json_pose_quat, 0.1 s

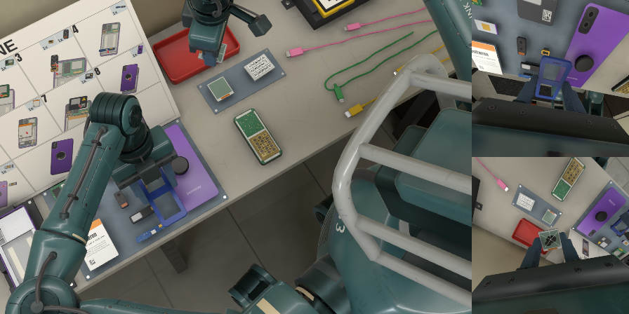R 488 -35 177, 0 0 -100, -56 83 0, 37. L 395 190 69, -34 6 -94, -19 -98 1, 49. Base. Camera 92 280 1059, 24 -22 -94, -68 -73 0
{"right": {"position": [0.488, -0.035, 0.177], "rotation": [0.002, -0.295, 0.955, 0.000], "gripper": 0.037}, "left": {"position": [0.395, 0.190, 0.069], "rotation": [0.012, -0.980, 0.095, 0.174], "gripper": 0.049}, "base": [0.000, 0.000, 0.000]}

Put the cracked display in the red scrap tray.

{"right": {"position": [0.502, -0.034, 0.177], "rotation": [0.002, -0.121, 0.993, 0.000], "gripper": 0.029}, "left": {"rotation": [0.011, -0.980, 0.096, 0.173], "gripper": 0.040}}
